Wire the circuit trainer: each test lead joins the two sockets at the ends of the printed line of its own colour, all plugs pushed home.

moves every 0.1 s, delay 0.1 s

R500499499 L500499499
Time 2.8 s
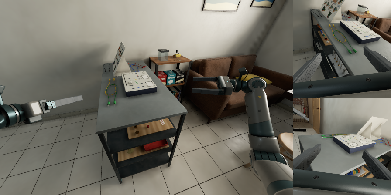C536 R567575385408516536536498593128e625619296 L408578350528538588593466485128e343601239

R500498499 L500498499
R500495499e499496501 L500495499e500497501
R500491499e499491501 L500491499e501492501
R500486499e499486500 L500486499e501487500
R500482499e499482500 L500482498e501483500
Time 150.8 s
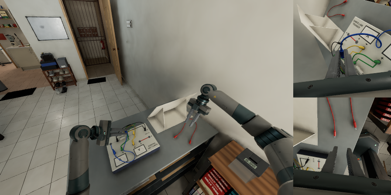C536 R572647370472594483552501415028e629598307 L465646355565560547498563423011e430659258

L460503496488488483500e477501489
L461506496488488483500e477501489
L461509496487489483500e483500489
L463514496487489483500e492501491
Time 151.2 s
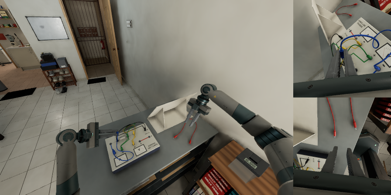C536 R573646370472594483552501415028e630598307 L449648353570552549524547415011e423660252

L466519497487489483500
L471526497487490483500
L477530497486490483500
L483534497486491483500
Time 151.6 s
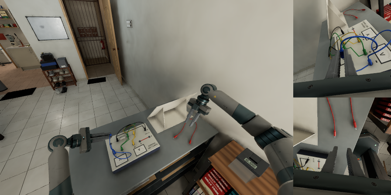C536 R573646370472594483552501415028e630598307 L439656353575544550543525413011e422661249

L488535498486491484500
L492532498488493486500
L496525499490494489500
L499514499
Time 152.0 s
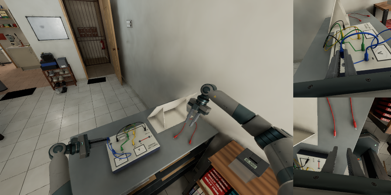C536 R573646370472594483552501415028e630598307 L435668352578538550553503415011e424661247

L499506499497498497500
hold
hold
hold
L499501501
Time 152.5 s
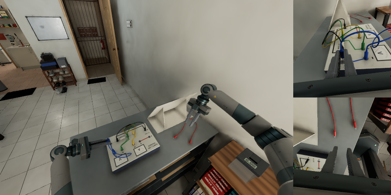C536 R573646370472594483552501415028e630598307 L435669352578537550555500416011e425662246

L499504503
L498506503
L499507501
L499507500
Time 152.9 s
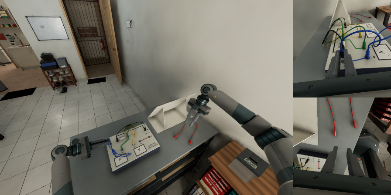C536 R573646370472594483552501415028e630598307 L435671353578537550554500416011e425661247

L499507499
hold
L499502499
hold
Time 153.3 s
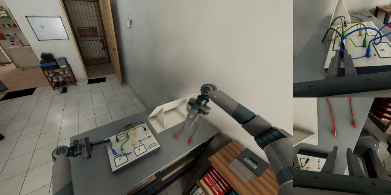C536 R573646370472594483552501415028e629598307 L435673353578537551554500416011e425662247

hold
L499503498
L499507498
L499510498
L499511498
L499512497
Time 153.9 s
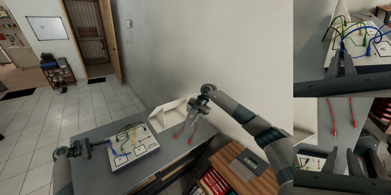C536 R573646371472594483552501415028e629598307 L435675354578536551555500416011e425662247

L499514497
hold
L500510497
hold
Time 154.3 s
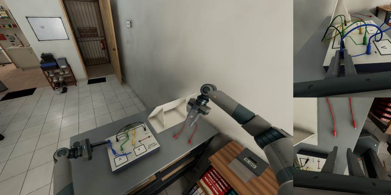C536 R572647371472594483552501415028e629598308 L435676354578535552555501416011e425662247

hold
L499505498499501502500
L499500499500500501513
hold
L499498499
hold
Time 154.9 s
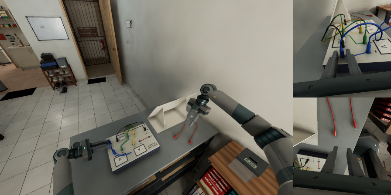C536 R573646371472594483552500415028e629598307 L435676353578535552555501416024e426662246

hold
hold
hold
hold
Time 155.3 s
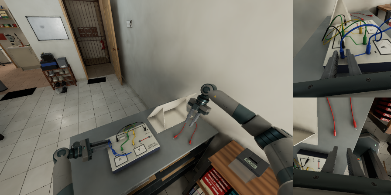C536 R573646370472594483552501415028e630598307 L435676353578536552555501416024e425662246

hold
hold
L499500499
hold
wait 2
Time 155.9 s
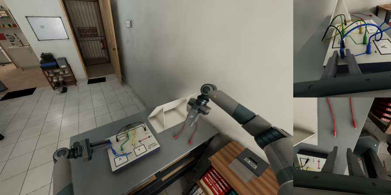C536 R573646370472594483552501415028e630598307 L435676353578536551555501416024e425662246

R495509501498499502500 L489492492500500500504e495499501
R490520504496498504500 L478484485e489498498
R484536509494496507500 L471472481498498502500
R479547512494495509500 L470462482495496504500
R478555512493495510500 L471454486492493507500e470495495
